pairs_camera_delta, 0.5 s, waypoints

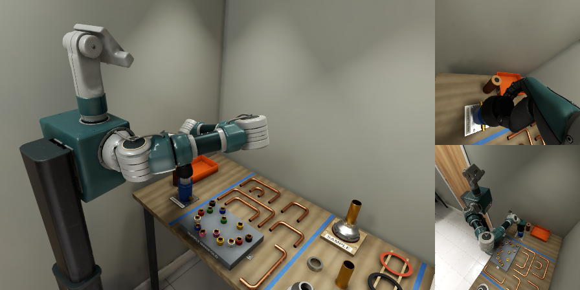R -151 70 1239, -6 89 45, -12 -46 88, 38, tips 16 19 124, 23 72 125, 5 72 125, -10 42 56, -22 42 51. Base. Camera 1711, 5 -88 -47

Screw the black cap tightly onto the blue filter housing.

position x=+1 y=+5 z=+3 rotation rx=+0.0 ry=-0.2 rz=-0.1 grip=-15 thumb thumb_x=+2 thumb_y=+29 thumb_z=-8 index index_x=-2 index_y=-13 index_z=-3 middle middle_x=+0 middle_y=-15 middle_z=-5 ring ring_x=+0 ring_y=+0 ring_z=+0 little little_x=+1 little_y=-2 little_z=+2 | base forward=+0 left=+0 turn_left=+0.0
